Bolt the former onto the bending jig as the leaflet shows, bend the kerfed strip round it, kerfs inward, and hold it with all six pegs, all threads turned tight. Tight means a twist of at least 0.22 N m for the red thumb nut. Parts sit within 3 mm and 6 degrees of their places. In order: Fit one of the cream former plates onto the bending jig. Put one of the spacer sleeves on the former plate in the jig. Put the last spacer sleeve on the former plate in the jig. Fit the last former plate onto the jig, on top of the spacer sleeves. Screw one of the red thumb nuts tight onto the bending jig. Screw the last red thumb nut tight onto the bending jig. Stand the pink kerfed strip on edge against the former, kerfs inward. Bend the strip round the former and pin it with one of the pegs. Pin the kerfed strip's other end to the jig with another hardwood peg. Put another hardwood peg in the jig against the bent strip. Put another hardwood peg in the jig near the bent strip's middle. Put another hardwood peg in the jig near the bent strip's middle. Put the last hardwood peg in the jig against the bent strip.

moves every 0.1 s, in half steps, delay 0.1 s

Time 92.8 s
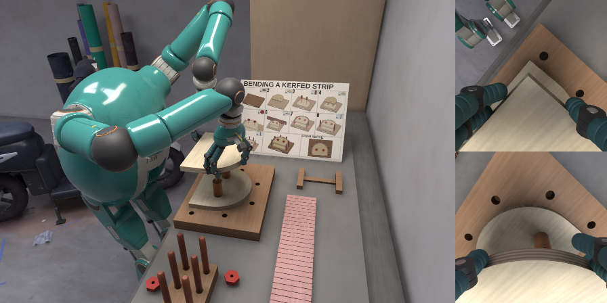C533 R493637442493599509413498451081t500453646i512544647m488560646e438588390 L476637489497600507592500539057t500539646i512471646m488458647e491546551

hold
hold
hold
R497508520504494502500 L506500480496500498500
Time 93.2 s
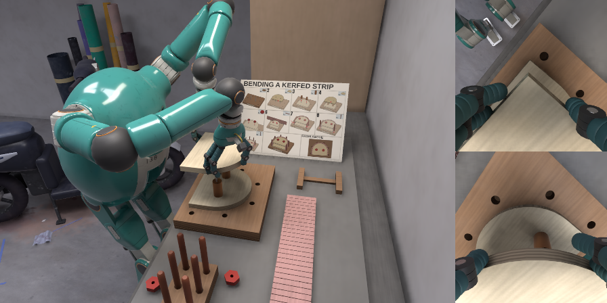C533 R493637442493599509413498451081t500453646i512544647m488560646e438588390 L476637489497600507592500539057t500539646i512471646m488458647e491546551

R499520520506494503500 L509510480
R502530520507492504500 L512516478497498500500
R505530520508492503500 L512518478499498499500
R502524520 L510514479499500499500
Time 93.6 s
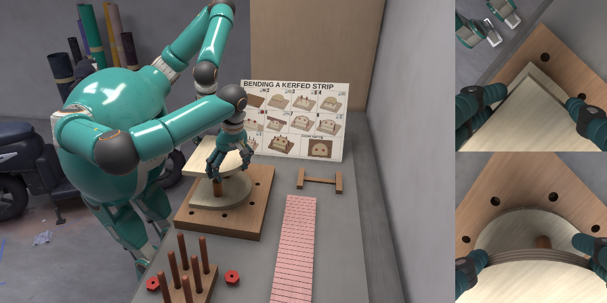C533 R494642442492599511414498449082t500453646i512544647m488560646e438590390 L476641489496600509591500541057t500539646i512471646m488458647e492547549

R497516520504494502500 L509508480
R495508521504494502500 L508502482496500498500
L508498482
hold
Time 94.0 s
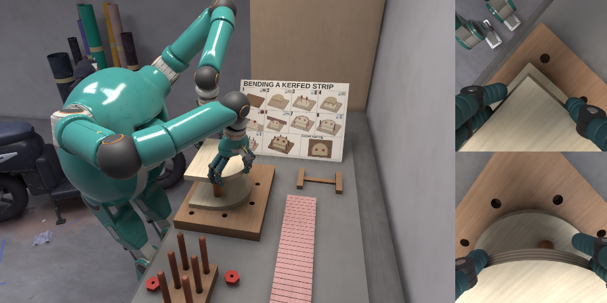C533 R495645442491599512414499448082t500453646i512544647m488560646e439592390 L476643489495599510591500542057t500539646i512471646m488458647e493548547

hold
R494502520 L508496482
R495504521 L509500480
R495508521 L509504480
R495510521 L508506482
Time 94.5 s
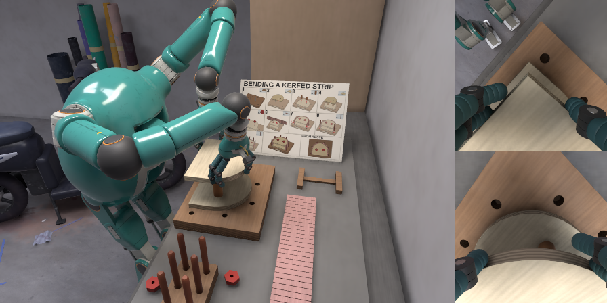C533 R495646442491599512414499448082t500453646i512544647m488560646e439593391 L477644489495599510591500542057t500539646i512471646m488458647e493549547

R492510521 L508506482
R492508521 L508506482
R494506520 L508502482
hold
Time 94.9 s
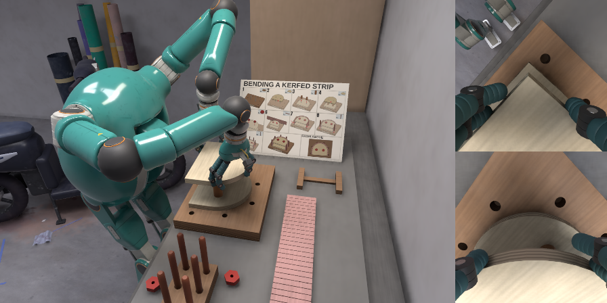C533 R495648442491599512414499448082t500453646i512544647m488560646e439594390 L477647489495599510591500542057t500539646i512471646m488458647e494550546

hold
hold
R492508521 L506504480
R492518521 L506512480
R494522520 L508518482
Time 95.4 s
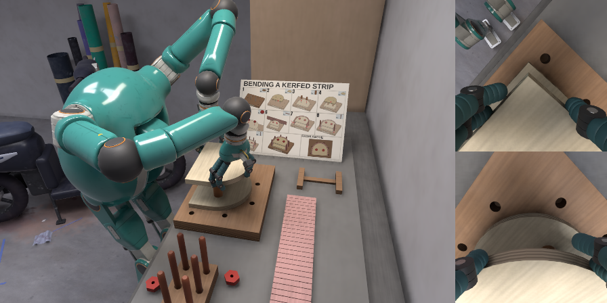C533 R496649442491599512414499448082t500453646i512544647m488560646e439595390 L477647489495599510591500542057t500539646i512471646m488458647e494550545

R494522520 L508518482
R492518521 L508514482
R492512521 L508508482
R492506521
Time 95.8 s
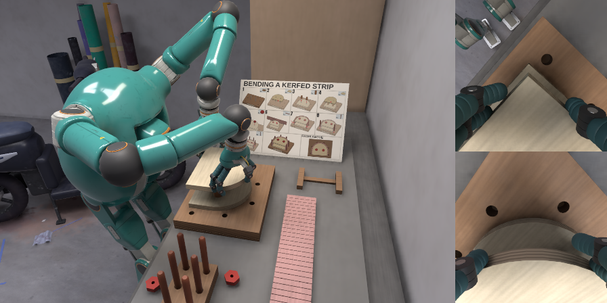C533 R496654442491599512414499448082t500453646i512544647m488560646e439597390 L477652489495599510591500542057t500539646i512471646m488458647e495552543

hold
hold
R491500511t500501500i500501500m500490501 L503496489494504497500t500494500m500507500
R491498503501498501500t500498500i500504500m500491501 L499498496492506497500t500499500m500500501
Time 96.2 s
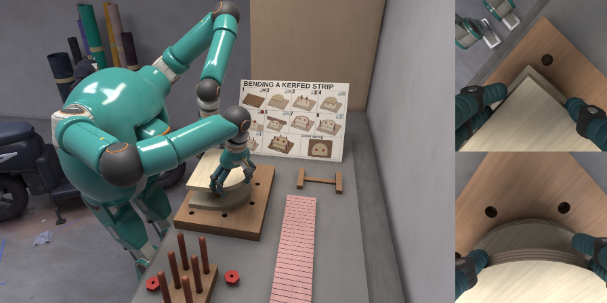C533 R495654442491599512414499448082t500453646i512544647m488560646e439597390 L477653489495599510591500542057t500539646i512471646m488458647e495552543

R492498494499498499500t500495500i500508500m500493501 L494498503t500502500i500498500m500498500
R493494487499498499500t500495500i500508500m500495501 L493498510496504498500
R496484484497500500500t500496500 L490500515497506497500
R499472484m500499500 L490498518499506499500i500495500m500502500
